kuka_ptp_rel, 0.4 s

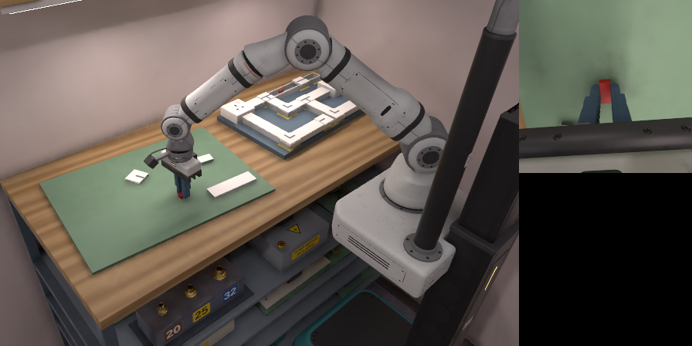R joints -46 47 85 0 48 130, 487 445 905, 0 0 -100, 99 11 0, 13. Torso joints 532. Base. Camera -377 969 1744, 58 -54 -61, -66 -75 4

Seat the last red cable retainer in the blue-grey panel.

PTP_REL {A1 2.03, A2 -5.00, A3 1.38, A4 0.00, A5 3.71, A6 -6.80}
GRIP(0.0)
